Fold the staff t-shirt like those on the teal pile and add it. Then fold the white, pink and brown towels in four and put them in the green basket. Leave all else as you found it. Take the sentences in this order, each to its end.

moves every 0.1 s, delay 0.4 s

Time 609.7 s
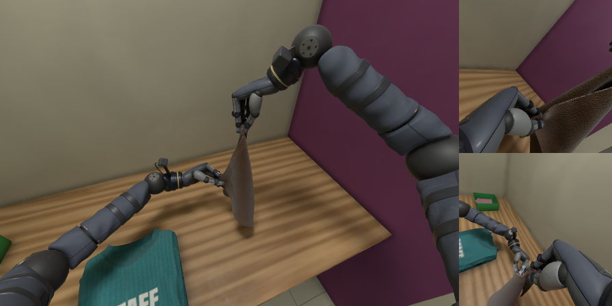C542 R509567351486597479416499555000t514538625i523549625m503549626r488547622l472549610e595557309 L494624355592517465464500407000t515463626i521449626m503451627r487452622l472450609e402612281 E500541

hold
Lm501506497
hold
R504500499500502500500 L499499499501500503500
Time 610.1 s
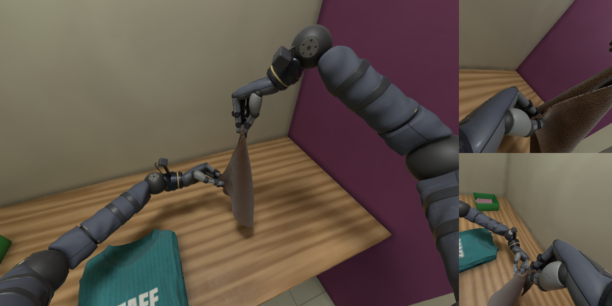C542 R509567351486597479416499555000t514538625i523549625m503549626r488547622l472549610e595557309 L494624355592517465464500407000t514462625i518449626m503452626r487453622l472450609e402612281 E500541

R509500498500505500500 L496496499502499505500
R514500496500508500500 L495493499502498507500
R517500496500509500500 L494492499502498509500
R519500495499511501500 L494491499503498510500
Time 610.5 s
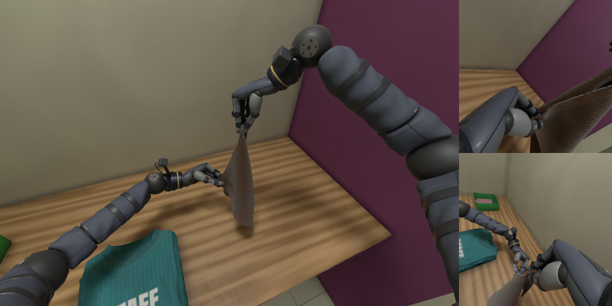C542 R509567351486597479416499555000t514538625i523549625m503549626r488547622l472549610e595557309 L494624355592517465464500407000t514462625i518449626m503452626r487453622l472451609e402612281 E500541

R520501495499512501500 L493490499503498511500
R522501495500513500500 L493489498503498512500
R523501494500514500500 L493487498503498513500
R525503494499515501500 L493485498503498513500
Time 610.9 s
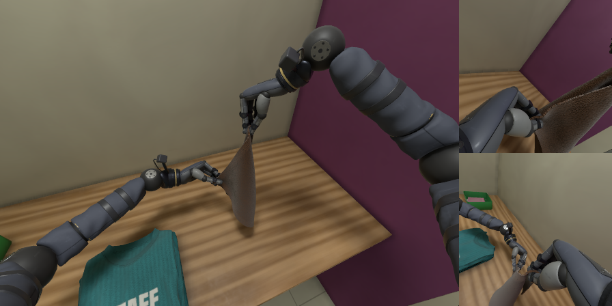C542 R514567350484597481422499563000t514538625i523549625m503549626r488547622l472549610e601558306 L492622355590527467466499406000t514462625i518449626m503452626r487453622l472451609e397607282 E500541

R526506494499516501500 L493484498504498513500
R526509494499516500500 L494483497504498514500
R525510494499516500500 L495482497503497515500
R523513494499517501500 L496482498503497515500
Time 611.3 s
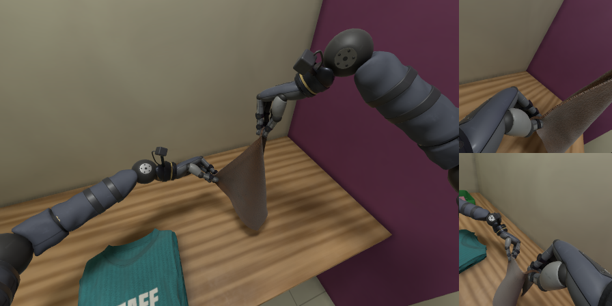C542 R525567347478596484438499579000t514538625i523549625m503549626r488547622l472549610e613558297 L489617354584546472470497405000t514462625i518449626m503452626r487453622l472451609e388592284 E500541

R522517495500517501500 L497483498504497515500e498477508
R520520495500516500500 L499483497504497514500e500478509
R518522495499516500500 L501483496504497514500
R515523496499515500500 L502484497504498514500
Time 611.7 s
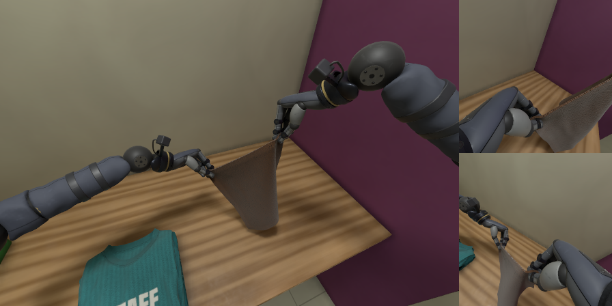C542 R534570346475596488456499590000t514538625i523549625m503549626r488547622l472549610e619559291 L486611354575562477473497404000t514462625i518449626m503452626r487453622l472451609e384583286 E500541

R513522496500514500500 L502486497503498514500
R511522497500513500500e508501487 L503488497503498514500
R510521497500512501500e507502488 L505489496503498513500
R508519497500510501500 L505490496503498512500
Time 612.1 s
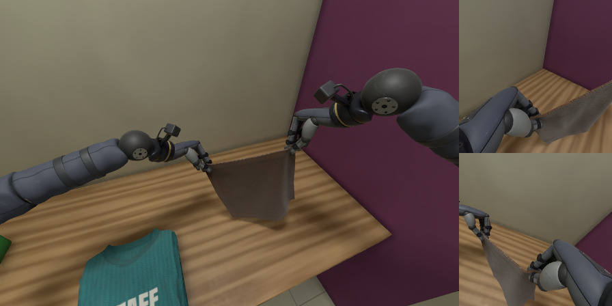C542 R544579343471596495483500598000t514538625i523549625m503550626r488547622l472549610e627562280 L485603353559579485479498402000t514462625i518449626m503452626r487453622l472451609e385572291 E500541

R507519497499509500500 L505492496503498511500
R505517498499509500500 L505493498503498509500
R503515499500508500500 L505495498502498508500
R502509499 L503497498501499505500
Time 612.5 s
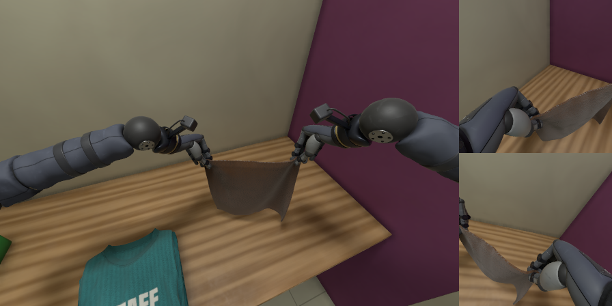C542 R548588342470595501501500600000t514538625i523549625m503550626r488547622l472549610e630563275 L486598352543590491483498402000t514462625i518449626m503452626r487453622l472451609e389566297 E500541

hold
R500500500500500500500
R499500500
hold
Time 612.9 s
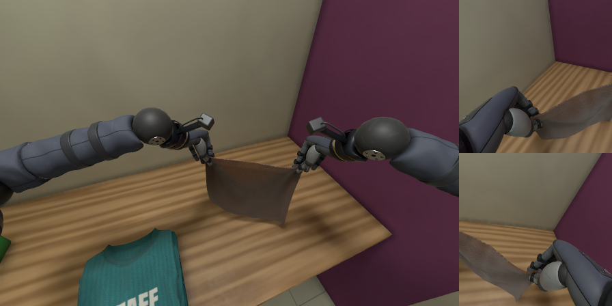C542 R550595342470595504513500599000t513538625i523549625m503550626r488547622l472549610e630565274 L488595351531595496486500401000t514462625i518449626m503452626r487453622l472451609e394563301 E500541

hold
hold
hold
hold
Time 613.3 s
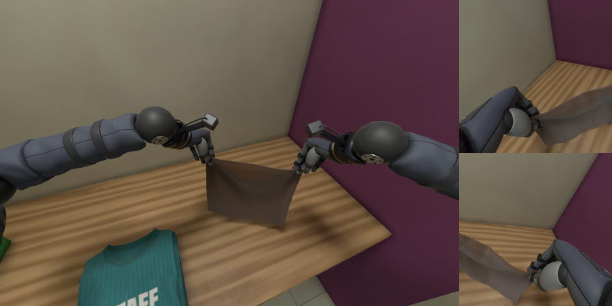C542 R550595342470595504514500599000t513538625i523549625m503550626r488547622l472549610e630565274 L488595350530595496486500401000t514462625i518449626m503452626r487453622l472451609e394563301 E500541

hold
hold
R498505502 L499505500
R496509504 L497510501
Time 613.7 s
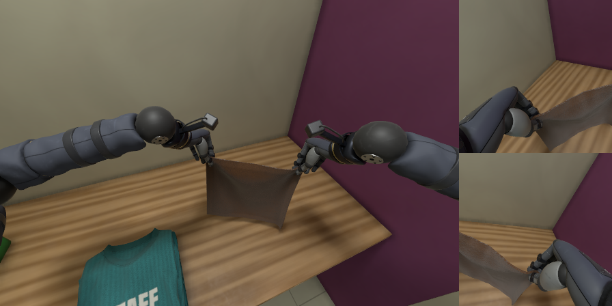C542 R550595342470595504514500599000t513538625i523549625m503550626r488547622l472549610e630565274 L488595350530595496486500401000t514462625i518449626m503452626r487453622l472451609e394563301 E500541

R496510506 L496514502
R497510508500501500500 L495515504
R499510511 L496514506
R500510514 L497513509
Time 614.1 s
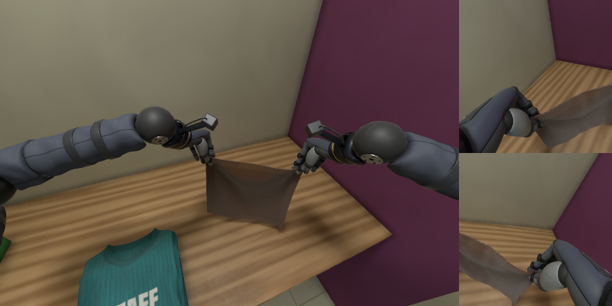C542 R550596342470595504513500599000t513538625i523549625m503550626r488547622l472549610e630566275 L487596351530595496486500401000t514462625i518449626m503452626r487453622l472451609e393564301 E500541

R502511517 L499512514
R503512519 L500512518e506502504
R503514519 L500513520e506503504
R503514519 L501513521e507503505
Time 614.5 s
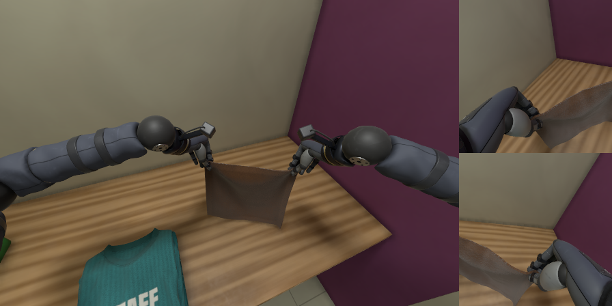C542 R549600346470595504514500599000t513538625i523549625m503550626r488547622l472549610e629568277 L486602352530595495486500401000t514462625i518449626m503452626r487453622l472451609e393566300 E500541

R503515519 L502514521
R503516519 L502514521
R504517520 L502516521
R504518520 L502517522
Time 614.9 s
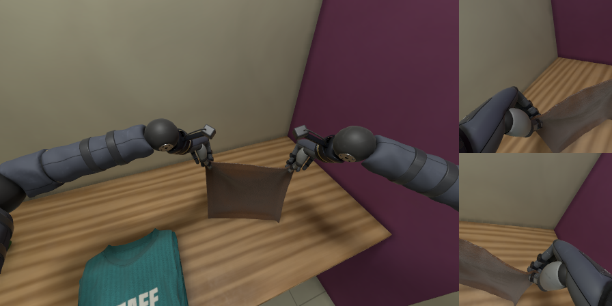C542 R550606354470595504514501599000t513538625i523549625m503550626r488547622l472549610e626571280 L485608360530595495486500401000t514462625i518449626m503452626r487453622l472451609e395569302 E500541

R503519519 L503517521
R503519519 L503517521
R503519519 L502518520
R503520518 L502519519
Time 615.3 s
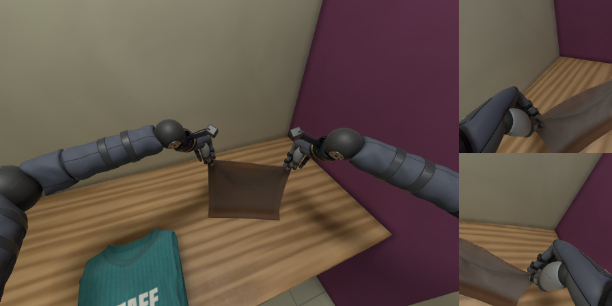C542 R551612362470595504514500599000t513538625i523549625m503550626r488547622l472549610e624573282 L486613369530595495486500401000t514462625i518449626m503452626r487453622l472451609e399571304 E500541

R503520517 L502519519
R503519517e492503508 L502519519
R503519516e492504507 L503518518
R502518515 L502517517
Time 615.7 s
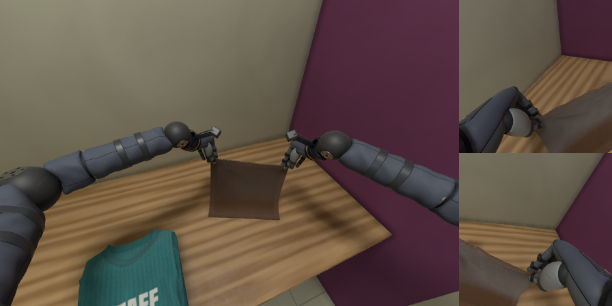C542 R553621371470595504514501599000t513538625i523549625m503550626r488547622l472549610e619578286 L487622379530595495486499401000t514462625i518449626m503452626r487453622l472451609e406575307 E500541

R502518514 L502517516
R502516514 L502516515
R502515513 L502515514
R501514512 L501514513
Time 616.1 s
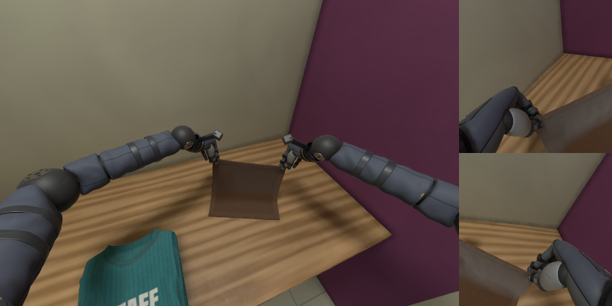C542 R554630378469595504514500599000t513538625i523549625m503550626r488547622l472549610e616580289 L489630387530595495485500401000t514462625i518449626m503452626r487453622l472451609e413579309 E500541

R502514510 L502512511
R501512509 L501511510
R502511508 L501510509
R501509507 L501509507
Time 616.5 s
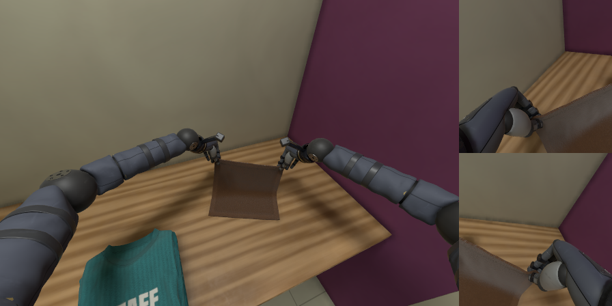C542 R555636384470595504514500599000t513538625i523549625m503550626r488547622l472549610e612583292 L490637393530595495486500401000t514462625i518449626m503452626r487453622l472451609e419582311 E500541

L500505504
L500502501
R500500500 L500500500
hold
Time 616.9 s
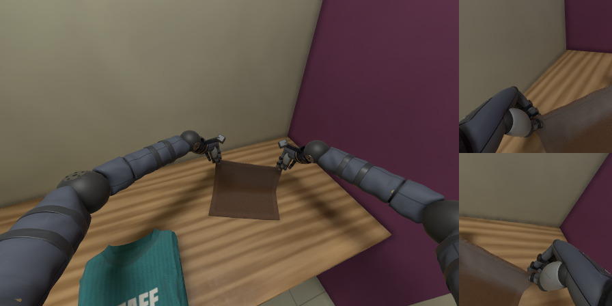C542 R555641388469595504514500599000t513538625i523549625m503550626r488547622l472549610e609585294 L490641397530595495486500401000t514462625i518449626m503452626r487453622l472451609e424583312 E500541

hold
hold
hold
R499501497502500500500 L498501497502500500500
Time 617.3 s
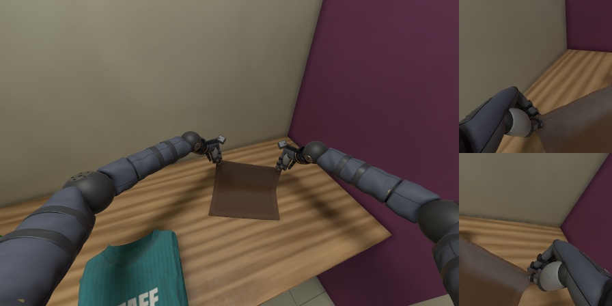C542 R555642389470595504514500599000t513538625i523549625m503550626r488547622l472549610e608585294 L490642398530595496486500401000t514462625i518449626m503452626r487453622l472451609e425584312 E500541

R498503494504499500500 L497502493503499499500e487499497
R497504492505499500500 L496504490504499499500
R497504491506499499500 L496503490506500499500
R497505490506500499500 L496505488506500499500
R497506489507500499500 L496506487506499499500
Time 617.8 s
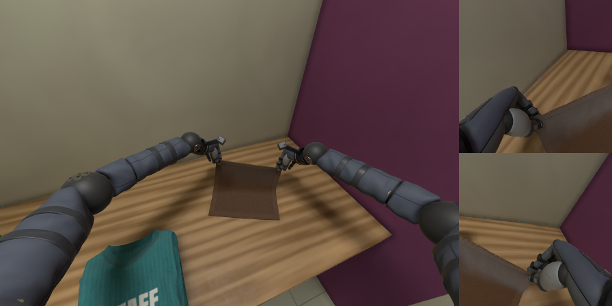C542 R555643388470595507514497599000t513538625i523549625m503550626r488547622l472549610e609586293 L490643397531595498486502401000t514462625i518449626m503452626r487453622l472451609e422584311 E500541

R497507488507499499500e507506489 L496507485507499499500
R496507487508499499500e507507488 L496506484507499499500
R496508485508499499500 L496507483507499499500
R496509484507499498500 L496509482507499500500
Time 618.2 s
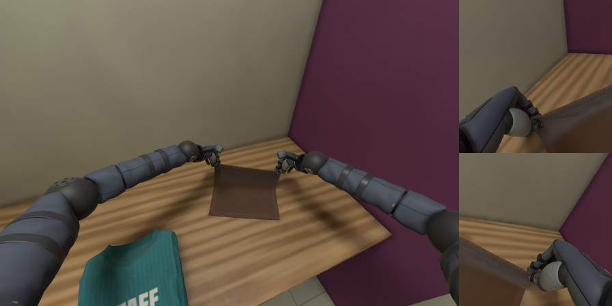C542 R554644384471594515513488598000t514538625i523549625m503550626r488547622l472549610e612589288 L488644392532595506487511401000t514462625i518449626m503452626r487453622l472451609e415586308 E500541

R497510484507499498500 L496510481507498500500
R498511483507499498500 L497510481508498500500
R498511482507499498500 L497511480508499501500
R498512481507499498500 L497511480508499501500e492518481
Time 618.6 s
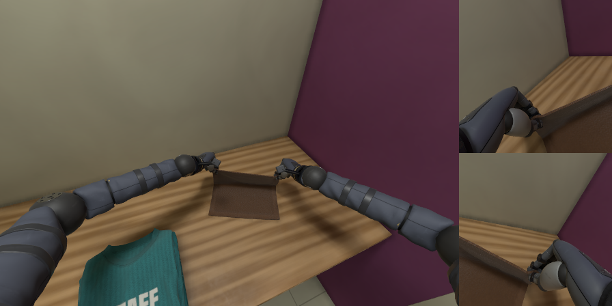C542 R552647379473593525511477597000t514538625i523549625m503550626r488547622l472549610e615593283 L486647386532593517489522403000t514462625i518449626m503452626r487453622l472451609e408593301 E500541

R498512481507499498500 L497512480507498500500e493518480
R497513481507500498500 L498513480507498500500e495519479
R498513481507500498500 L497514479507499501500
R498513481506500499500 L497513480506500501500
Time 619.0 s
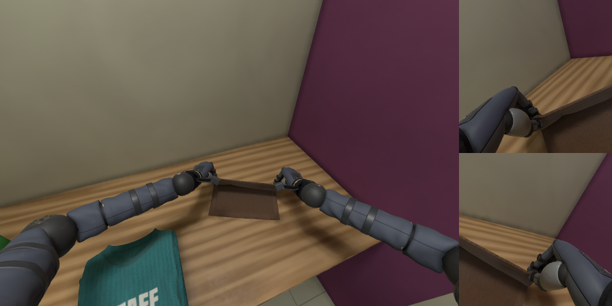C542 R551652371475590535509467594000t514538625i523549625m503550626r488547622l472549610e616599275 L485651378531591528491533406000t514462625i518449626m503452626r487453622l472451609e404602293 E500541

R498514482505501499500 L498514481506500501500
R498514482505501498500 L498514482506499501500
R498514483505500498500 L498515482505499501500
R498514485504500498500e498509487 L498514484505499500500
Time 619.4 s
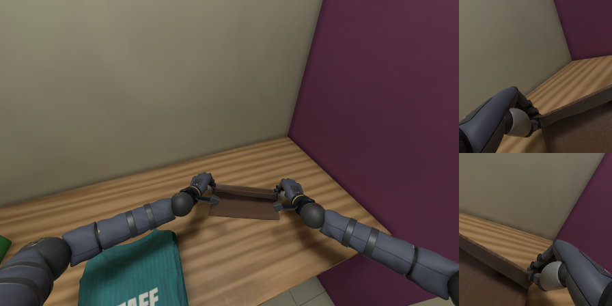C542 R550657364477587543508457590000t514538625i523549625m503550626r488547622l472549610e616606267 L484657369530588538492542409000t514462625i518449626m503452626r487453622l472451609e402609284 E500541

R499513487504501499500e497508489 L498513485504500500500
R499512488503501499500 L498513487504500501500
R498512489503500499500 L498512489503499501500
R498511490503500499500 L499512489503499500500
